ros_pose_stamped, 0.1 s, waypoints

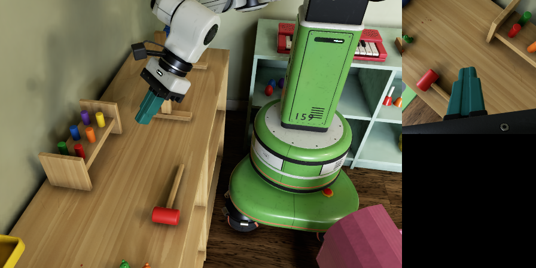R 507 -449 221, 38 -46 -80, -65 -75 12, 0. Camera 1047 -229 685, -73 -13 -67, -17 99 0
pose: {position: {x: 0.5071, y: -0.4495, z: 0.2215}, orientation: {x: 0.895, y: -0.317, z: 0.269, w: 0.162}}
gripper: {position: 0.0000}

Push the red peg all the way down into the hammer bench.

pose: {position: {x: 0.4996, y: -0.5515, z: 0.1932}, orientation: {x: 0.812, y: -0.430, z: 0.331, w: 0.213}}
